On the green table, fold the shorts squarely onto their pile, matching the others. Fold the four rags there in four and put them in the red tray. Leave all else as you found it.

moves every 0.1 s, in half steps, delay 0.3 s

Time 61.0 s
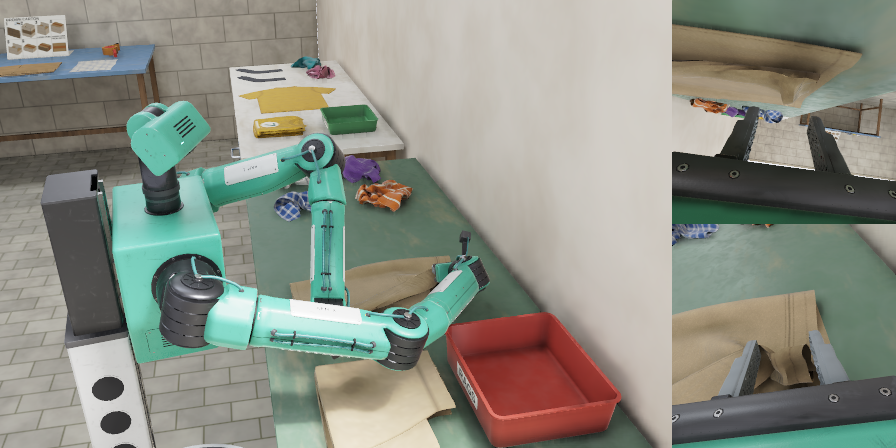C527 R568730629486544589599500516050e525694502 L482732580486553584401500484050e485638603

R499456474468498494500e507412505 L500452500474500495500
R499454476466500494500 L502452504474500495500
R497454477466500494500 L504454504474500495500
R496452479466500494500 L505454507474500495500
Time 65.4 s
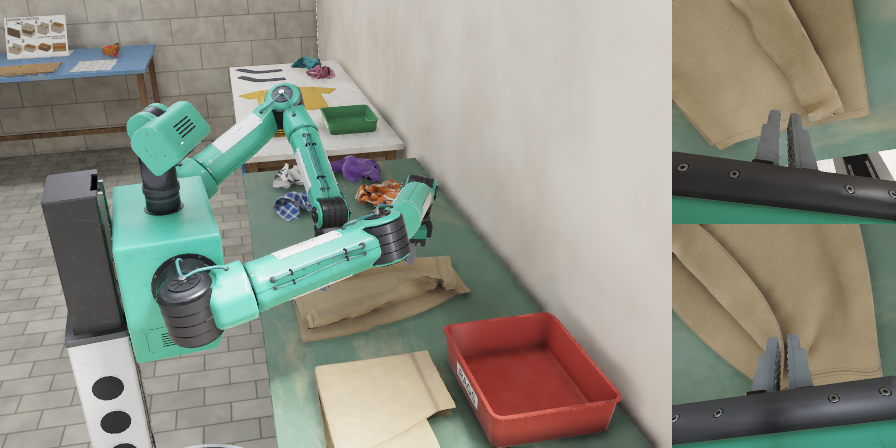C527 R541726627490599503493496600000e517658537 L486728598491599505476503403000e460628671

R473532507499466492500 L503528510497470494500
R473540509501466492500 L503534508499468492500
R475546509503468494500 L503538506501468492500
R483548504502476496500 L502540504501476494500e513534508
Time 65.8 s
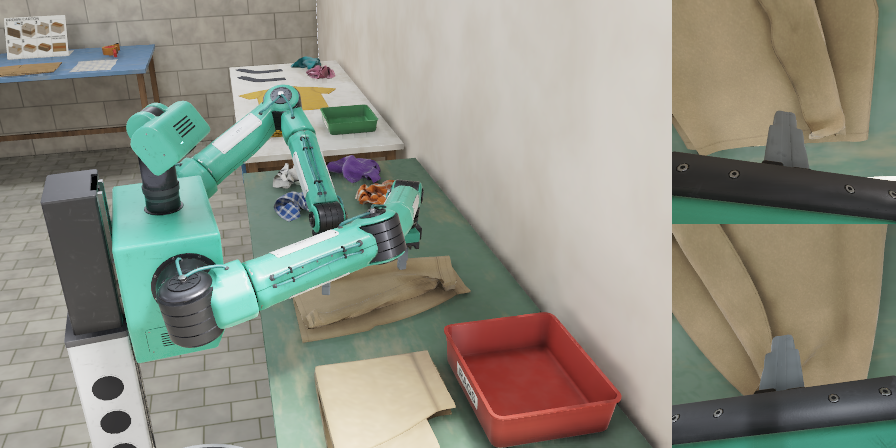C527 R535733629497600499465500594000e516660540 L487735601496600500500500400000e459629673

R494544499502484496500 L500538500500484496500e515552514
R498534498 L498532500
R498524498 L498526500
R496512498500500500500 L498512498
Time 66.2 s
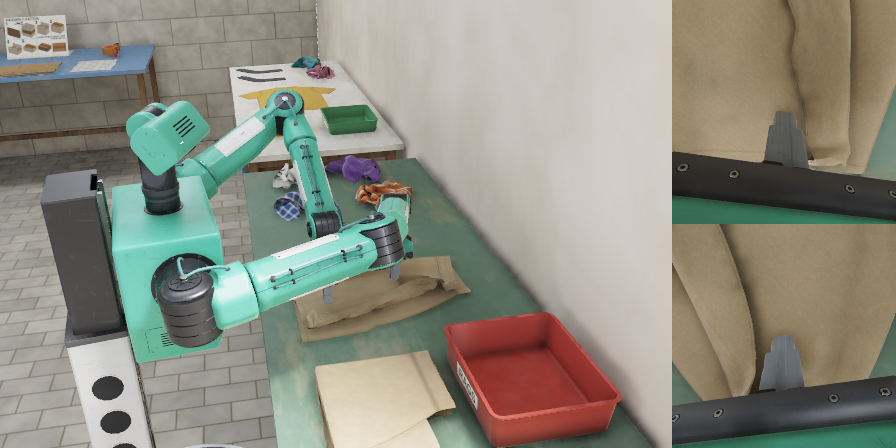C527 R533743630500600500451500587000e516665541 L488744602500600500516500401000e461635675

L498504496
hold
hold
hold
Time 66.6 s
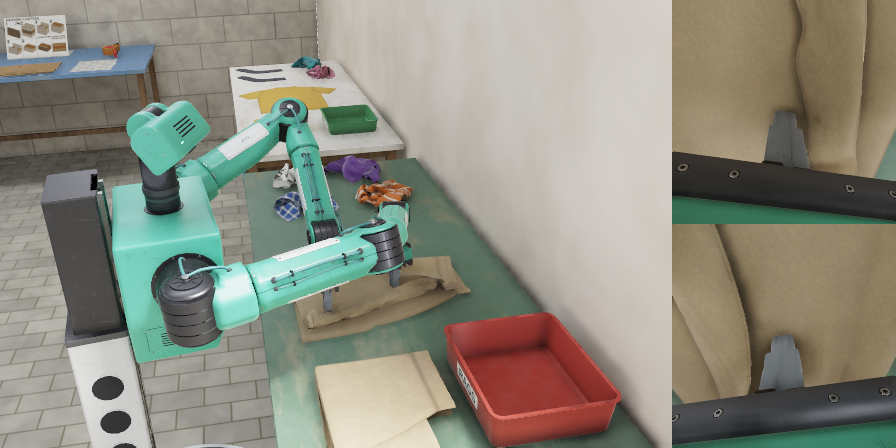C527 R533745630500600500451500587000e516667542 L488746602500600500516500401000e463638675

hold
R498502498498500500500 L498500498498500500500
R498502496496500500511 L500502498496500500511
R501502494 L501500494
R503502488498500498516 L501500488498500500514
R506504487 L502500484
